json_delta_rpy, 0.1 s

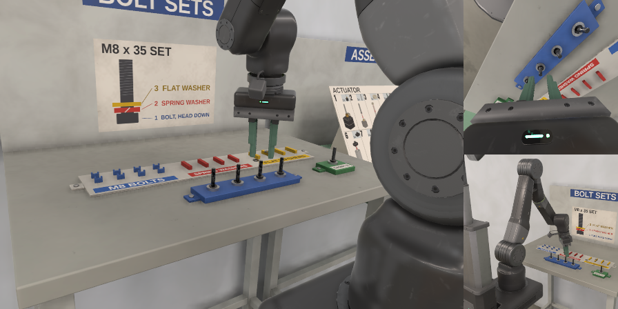R 449 -97 932, 9 -11 -99, 68 73 -1, 25. Base. Camera -58 319 1116, 79 -54 -29, -55 -84 6

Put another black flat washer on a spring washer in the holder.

{"arm": {"position": {"x": 14.2, "y": -13.4, "z": 0.1}, "rotation": {"roll": 0.4, "pitch": 0.7, "yaw": 3.3}, "grip": 0.24}}
